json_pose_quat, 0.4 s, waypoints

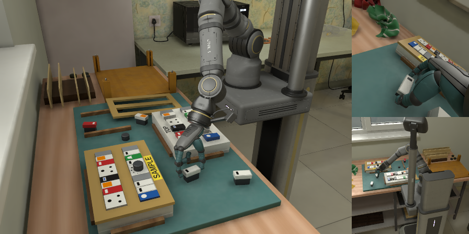R 435 384 849, -5 29 -96, 98 19 1, 33, tips 12 7 105, 12 71 105, 5 36 60. Base. Camera 681 949 1321, -30 -83 -46, -94 34 0
{"arm": {"position": [0.435, 0.384, 0.849], "rotation": [0.111, -0.629, -0.763, -0.098], "gripper": 0.033, "thumb": [0.012, 0.007, 0.105], "index": [0.012, 0.071, 0.105], "middle": [0.005, 0.036, 0.060]}, "base": [0.000, 0.000, 0.000]}

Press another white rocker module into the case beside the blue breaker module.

{"arm": {"position": [0.433, 0.384, 0.851], "rotation": [0.010, -0.635, -0.772, -0.008], "gripper": 0.034, "middle": [0.005, 0.036, 0.062]}, "base": [0.000, -0.001, 0.000]}
